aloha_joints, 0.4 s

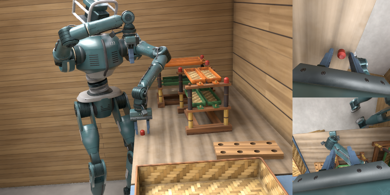R joints 116 4 -87 72 -67 102 -2, 441 40 1184, 0 -1 -100, -95 30 0, 37. L joints 87 9 -118 70 98 -63 35, 509 37 819, 0 0 -100, -42 -91 0, 48. Torso joints 411. Base. Camera 1828 -534 1478, -86 40 -31, 44 90 -8
[1.526, 0.153, -2.057, 1.224, 1.705, -1.093, 0.615, 0.43, 2.024, 0.064, -1.523, 1.252, -1.163, 1.781, -0.026, 0.34, 0.411, 0.000, 0.000, 0.000]

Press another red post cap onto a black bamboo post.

[1.522, 0.152, -2.057, 1.220, 1.703, -1.091, 0.613, 0.07, 2.024, 0.064, -1.523, 1.253, -1.163, 1.781, -0.026, 0.34, 0.411, 0.000, 0.000, 0.000]
